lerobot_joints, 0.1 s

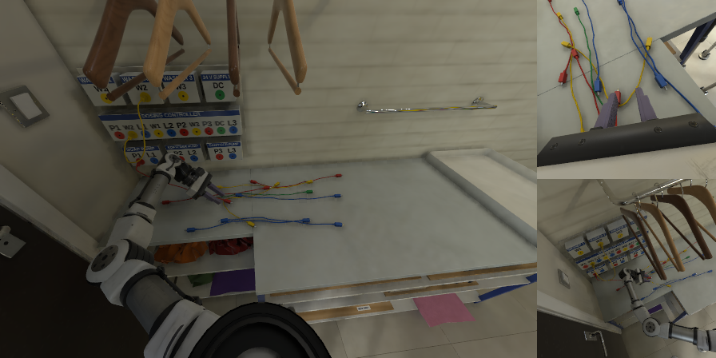R joints -60 77 81 65 -119 -98 95, 772 139 57, -17 -69 -71, -97 24 0, 32. Torso joints 570. Base. Camera 253 -9 608, 74 -8 -67, -11 -99 0
{"j1.pos": -59.6, "j2.pos": 76.5, "j3.pos": 81.3, "j4.pos": 65.2, "j5.pos": -119.0, "j6.pos": -98.2, "j7.pos": 95.4, "grip.pos": 29, "t1.pos": 569.8, "forward.pos": 0.0, "left.pos": 0.0, "turn_left.pos": 0.0}

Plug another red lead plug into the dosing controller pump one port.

{"j1.pos": -58.8, "j2.pos": 76.4, "j3.pos": 81.2, "j4.pos": 64.5, "j5.pos": -118.8, "j6.pos": -98.0, "j7.pos": 95.5, "grip.pos": 29, "t1.pos": 569.8, "forward.pos": 0.0, "left.pos": 0.0, "turn_left.pos": 0.0}
